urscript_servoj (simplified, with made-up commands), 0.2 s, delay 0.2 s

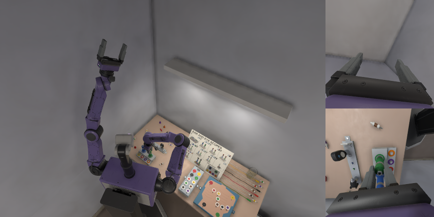R joints 115 9 55 103 -51 -67 22, 418 9 122, 0 0 -100, -97 25 0, 26. L joints 164 5 79 25 63 2 -18, 339 89 1161, 36 -32 88, 69 -54 -48, 94. Torso joints 744. Base. Camera -369 -332 1577, 66 18 -73, 26 -97 -1
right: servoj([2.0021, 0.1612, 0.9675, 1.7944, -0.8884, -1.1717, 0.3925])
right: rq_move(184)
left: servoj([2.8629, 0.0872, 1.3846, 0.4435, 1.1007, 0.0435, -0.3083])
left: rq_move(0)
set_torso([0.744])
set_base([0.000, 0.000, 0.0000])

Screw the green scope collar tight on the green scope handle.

right: servoj([2.1586, 0.0219, 0.7984, 1.7886, -0.7041, -0.9612, 1.2648])
right: rq_move(254)
left: servoj([2.8853, 0.0679, 1.2609, 0.4189, 1.2067, 0.0102, -0.2752])
set_torso([0.743])
set_base([0.000, 0.000, 0.0002])
